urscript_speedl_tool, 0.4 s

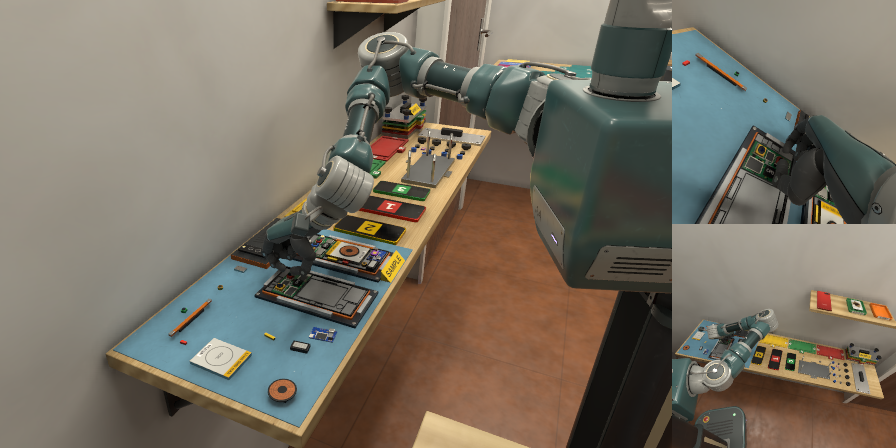R -86 501 732, 0 100 2, -88 -1 48, 3, tips 18 33 106, 18 60 108, 7 44 68, -10 42 60, -22 41 54. Base. Camera 1325, 0 48 88, 100 0 0

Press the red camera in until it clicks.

speedl(in_tool([-0.004, -0.007, 0.001, 0.00, 0.00, 0.00]), a=5)
rq_move(254)
set_thumb([-0.003, 0.013, 0.000])
set_index([0.002, -0.012, 0.001])
set_middle([-0.002, -0.003, 0.016])
set_ring([0.000, -0.004, 0.015])
set_little([0.002, -0.003, 0.011])
set_base([0.000, 0.000, 0.000])
